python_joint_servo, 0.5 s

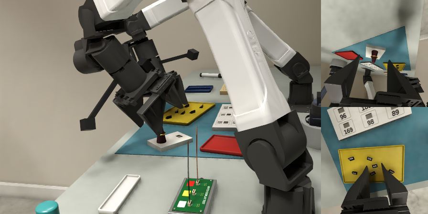R joints 23 44 68 85 83 22, 361 -134 37, -32 0 -95, 1 100 0, 36. L joints 22 23 93 74 55 -107, 353 115 54, -35 -47 -81, 81 -59 -1, 75. Camera 36 765 298, 39 -88 -27, -92 -38 -8
right.servo_j([0.396, 0.769, 1.195, 1.484, 1.447, 0.386])
right.gripper.move(0.036)
left.servo_j([0.383, 0.410, 1.620, 1.293, 0.966, -1.869])
left.gripper.move(0.075)

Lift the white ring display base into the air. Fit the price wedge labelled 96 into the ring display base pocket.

right.servo_j([0.396, 0.761, 1.271, 1.405, 1.447, 0.392])
right.gripper.move(0.024)
left.servo_j([0.430, 0.410, 1.737, 1.127, 0.973, -1.809])
left.gripper.move(0.071)
